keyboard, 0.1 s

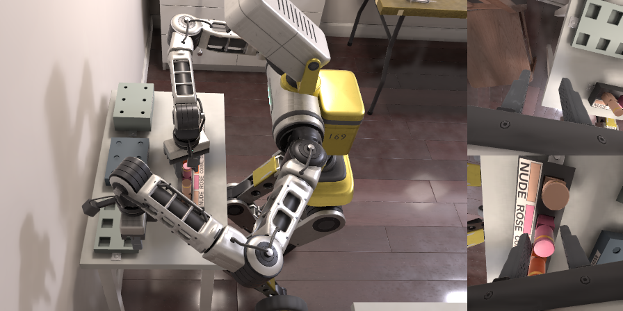R -48 1064 836, 0 100 0, -90 0 -44, 40. L -136 947 557, 0 100 0, -3 0 100, 40. Base. Camera 1153, 6 76 64, 100 -8 0

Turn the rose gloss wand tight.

R> r7
